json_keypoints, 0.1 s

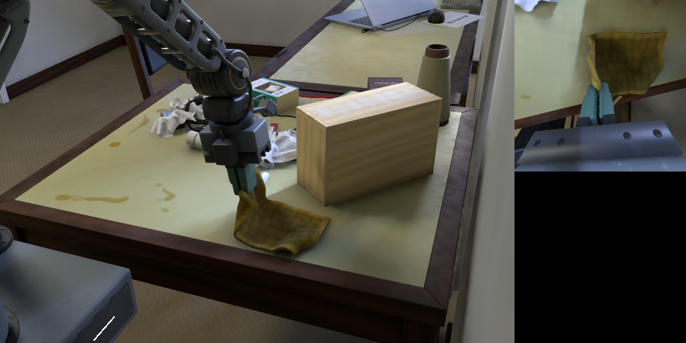R 245 431 805, 15 0 -99, 99 -1 15, 4. Camera 578 -276 1256, -35 80 -48, 92 38 -4
{"arm": {"points": [227.8, 430.5, 923.5, 233.4, 431.1, 803.1, 257.0, 431.0, 806.5]}}

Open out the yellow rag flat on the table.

{"arm": {"points": [203.2, 430.7, 892.1, 210.5, 431.3, 771.9, 230.3, 431.2, 774.8]}}
